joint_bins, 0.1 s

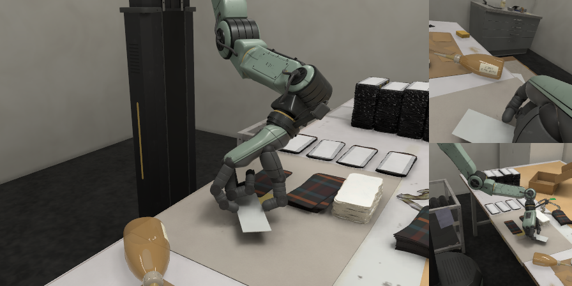R joints 34 28 57 -43 -79 120, 516 -475 25, 24 -30 -92, -77 -64 0, 25, tips 22 25 129, 23 86 131, 8 53 81, -14 49 72. Torso joints 683. Camera 825 -1025 380, -54 77 -33, 82 58 0

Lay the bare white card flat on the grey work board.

132 121 140 130 135 111 22 128 128 128 128 128 128 128 128 128 128 128 128 128
